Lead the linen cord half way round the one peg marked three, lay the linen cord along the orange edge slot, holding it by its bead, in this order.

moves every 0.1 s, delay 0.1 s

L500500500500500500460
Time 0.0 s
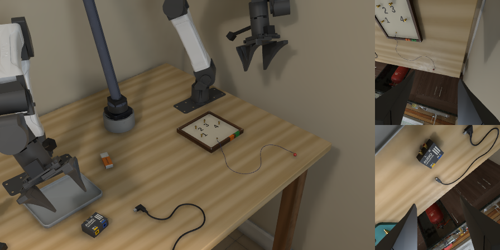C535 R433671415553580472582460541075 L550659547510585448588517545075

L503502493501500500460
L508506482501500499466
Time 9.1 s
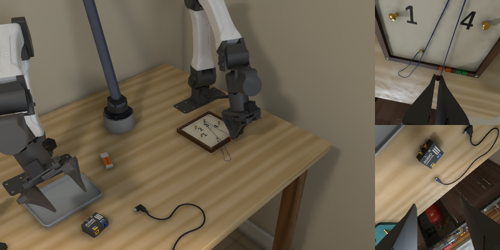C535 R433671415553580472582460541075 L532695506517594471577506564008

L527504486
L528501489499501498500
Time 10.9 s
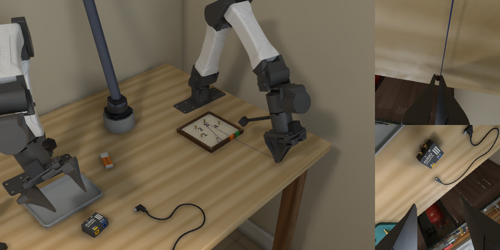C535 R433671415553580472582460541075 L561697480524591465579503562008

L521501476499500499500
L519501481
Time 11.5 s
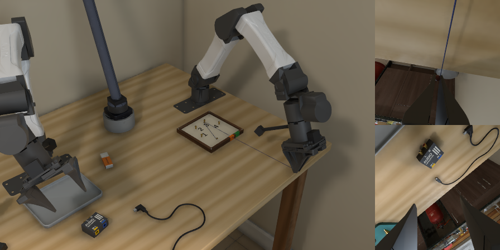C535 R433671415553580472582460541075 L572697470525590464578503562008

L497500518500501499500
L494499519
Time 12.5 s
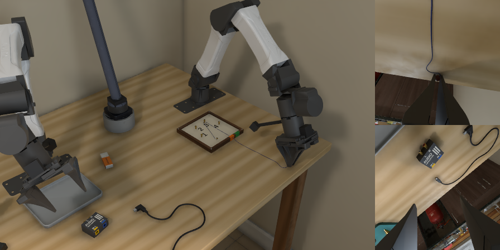C535 R433671415553580472582460541075 L570699478526589464579502562008

hold
hold
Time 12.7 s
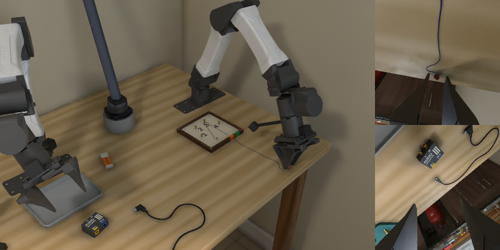C535 R433671415553580472582460541075 L569699477524589462579505561027

L504502509
L503496511
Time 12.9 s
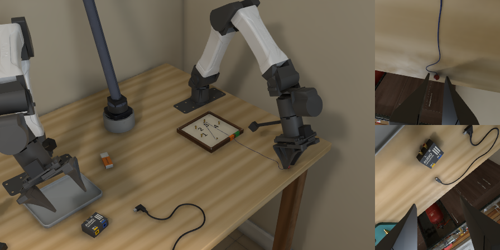C535 R433671415553580472582460541075 L569699477524589462579505561027

L501486514
L498474515
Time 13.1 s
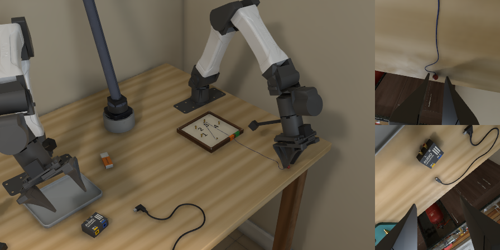C535 R433671415553580472582460541075 L569698478524590463579504561027

L496465514
L496461512
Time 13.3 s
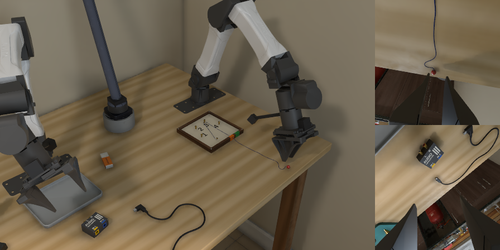C535 R433671415553580472582460541075 L567693481524590464579504561027

L498464510
L499471509
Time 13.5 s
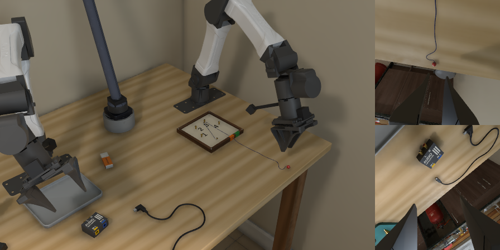C535 R433671415553580472582460541075 L566687482524590464579503561027

L499481507
L500489504
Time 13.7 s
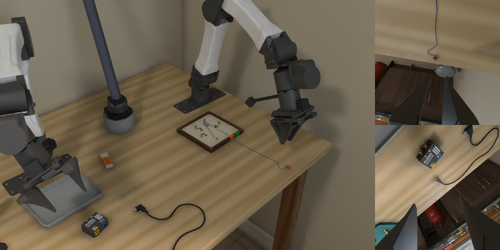C535 R433671415553580472582460541075 L566681484524590464579503562027

hold
hold
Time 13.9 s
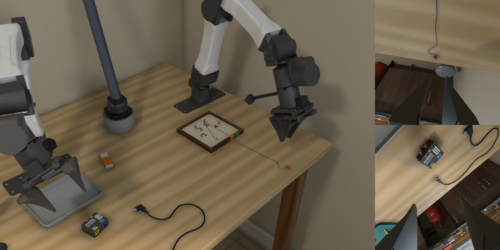C535 R433671415553580472582460541075 L565680485524590464579503561027

hold
hold
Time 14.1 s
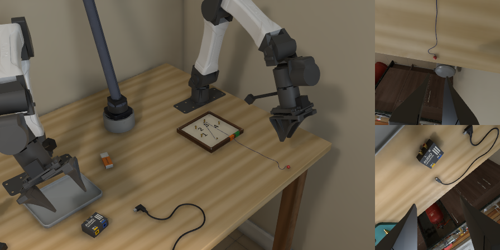C535 R433671415553580472582460541075 L565680485524590464579503561027

hold
hold
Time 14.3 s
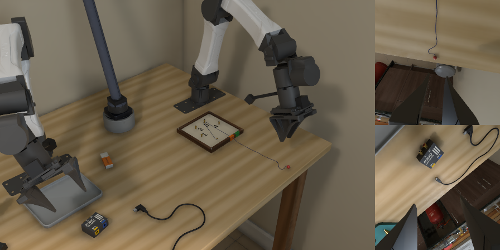C535 R433671415553580472582460541075 L565680485524590464579503561027

hold
hold
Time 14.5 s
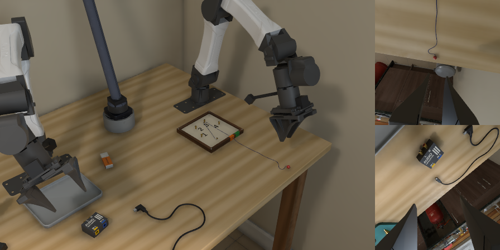C535 R433671415553580472582460541075 L565680485524590464579503561027

hold
hold
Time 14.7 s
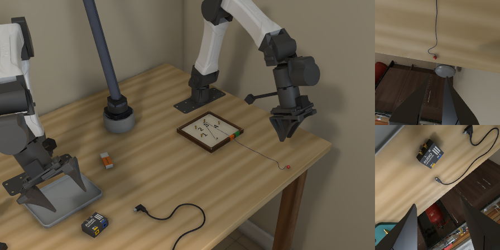C535 R433671415553580472582460541075 L565680485524590464579503561027

done
